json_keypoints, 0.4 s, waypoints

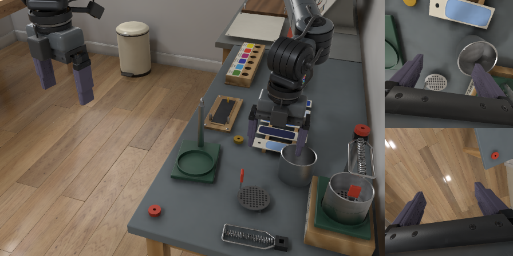R 506 19 245, 0 0 -100, 0 100 0, 94. L 250 361 91, 0 0 -100, -26 97 0, 94. Base. Camera 898 552 603, -68 -43 -59, -54 84 1
{"right": {"points": [506.3, 18.7, 364.8, 506.3, -38.2, 244.8, 506.4, 75.8, 244.8]}, "left": {"points": [250.4, 360.4, 211.2, 235.3, 415.7, 91.4, 265.0, 305.6, 91.1]}, "base": [0.0, 0.0, 0.000]}

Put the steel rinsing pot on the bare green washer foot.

{"right": {"points": [506.3, 18.6, 364.8, 506.3, -38.4, 244.8, 506.3, 75.6, 244.8]}, "left": {"points": [228.2, 401.8, 214.4, 202.0, 452.3, 94.4, 254.2, 350.9, 94.4]}}
